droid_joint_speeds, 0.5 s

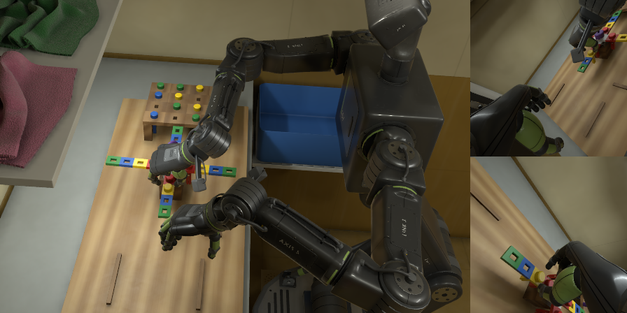R joints 90 -8 -95 73 51 -96 77, 522 88 134, 1 -31 -95, 100 -2 2, 18, tips 15 24 124, 16 70 125, 6 44 66, -10 42 59, -22 41 53. L joints 97 84 -82 114 93 -67 4, 437 355 230, 0 2 -100, -90 44 1, 66, tips 15 -6 124, 21 -87 125, 4 -87 125, -13 -87 121, -27 -87 110. Torso joints 432. Base. Camera 388 1103 1161, -2 -74 -67, -100 -3 6

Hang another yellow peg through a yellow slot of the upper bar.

[0.31, 0.30, 0.16, 0.30, 0.25, -0.14, -0.11, 0.78, 0.000, 0.000, 0.000, -0.002, 0.000, 0.000, 0.000, -0.002, 0.013, 0.000, -0.001, 0.006, -0.001, 0.000, 0.005, 0.00, 0.00, 0.00, 0.00, 0.00, 0.00, 0.00, 0.31, 0.000, 0.000, 0.000, 0.000, 0.000, 0.000, 0.000, 0.000, 0.000, 0.000, 0.000, 0.000, 0.000, 0.000, 0.000, 0.001, 0.000, 0.000, 0.000]
